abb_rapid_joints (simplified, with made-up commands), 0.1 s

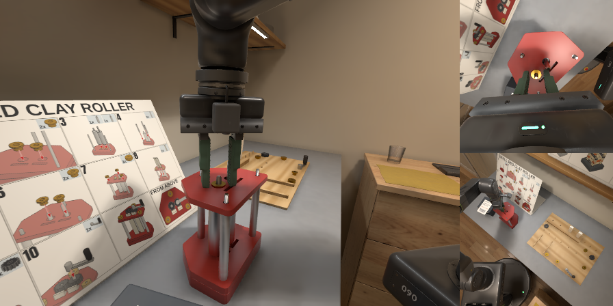R joints 9 29 86 -1 65 79, 514 -143 166, 0 -1 -100, -100 -3 0, 29. Torso joints 424. Base. Camera 561 150 291, -20 -94 -28, -98 19 4
MoveAbsJ [9.3,28.9,85.7,-0.6,65.5,79.2], v10, fine, tool0;
g_MoveTo 28.5;
Set_torso [423.6];
Set_base [0.0,0.0,0.0];

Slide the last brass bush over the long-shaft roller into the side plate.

MoveAbsJ [9.3,28.6,85.5,-0.6,65.9,79.1], v20, fine, tool0;
g_MoveTo 35.5;
Set_base [0.0,0.1,0.0];
